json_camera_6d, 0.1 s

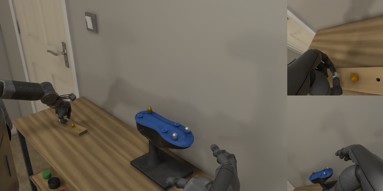R 104 143 688, -43 -15 89, 82 -47 31, 96, tips 15 -12 123, 21 106 124, 4 106 125, -13 107 122, -28 104 102. L -355 121 1561, 6 90 43, -16 43 -89, 4, tips 18 -33 106, 18 -59 108, 7 -44 63, -10 -42 57, -21 -40 52. Base. Camera 785, -6 -90 -43
{"right": {"position": [0.104, 0.143, 0.688], "rotation": [-0.376, -0.867, -0.325, 0.823, -0.474, 0.312], "gripper": 0.096, "thumb": [0.015, -0.012, 0.123], "index": [0.021, 0.106, 0.124], "middle": [0.004, 0.106, 0.125], "ring": [-0.013, 0.107, 0.122], "little": [-0.028, 0.104, 0.102]}, "left": {"position": [-0.355, 0.121, 1.561], "rotation": [0.986, 0.015, -0.169, -0.158, 0.431, -0.888], "gripper": 0.004, "thumb": [0.018, -0.033, 0.106], "index": [0.018, -0.059, 0.108], "middle": [0.007, -0.044, 0.063], "ring": [-0.010, -0.042, 0.057], "little": [-0.021, -0.040, 0.052]}, "base": [0.000, 0.000, 0.000]}

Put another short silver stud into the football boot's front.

{"right": {"position": [0.104, 0.143, 0.688], "rotation": [-0.376, -0.868, -0.326, 0.823, -0.474, 0.312], "gripper": 0.096, "thumb": [0.015, -0.012, 0.123], "index": [0.021, 0.106, 0.124], "middle": [0.004, 0.106, 0.125], "ring": [-0.013, 0.107, 0.122], "little": [-0.028, 0.104, 0.102]}, "left": {"position": [-0.331, 0.097, 1.528], "rotation": [0.986, 0.022, -0.165, -0.156, 0.471, -0.868], "gripper": 0.000, "thumb": [0.018, -0.039, 0.104], "index": [0.019, -0.052, 0.105], "middle": [0.007, -0.045, 0.063], "ring": [-0.011, -0.042, 0.056], "little": [-0.021, -0.041, 0.051]}, "base": [0.000, 0.000, 0.000]}
